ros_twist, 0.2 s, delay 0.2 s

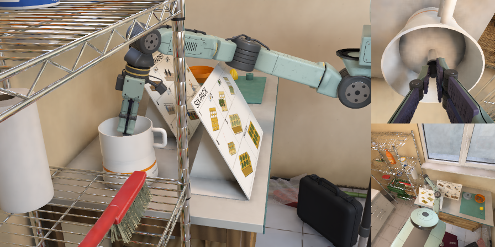R 793 427 164, 22 13 -97, -42 91 3, 10. Base. Camera 249 1270 602, 36 -84 -40, -92 -39 -3

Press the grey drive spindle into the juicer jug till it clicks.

twist: {linear: {x: 0.000, y: 0.000, z: 0.010}, angular: {x: 0.00, y: 0.00, z: 0.00}}
gripper: {position: 0.021}
cmd_vel: {linear: {x: 0.000, y: 0.000}, angular: {z: 0.00}}
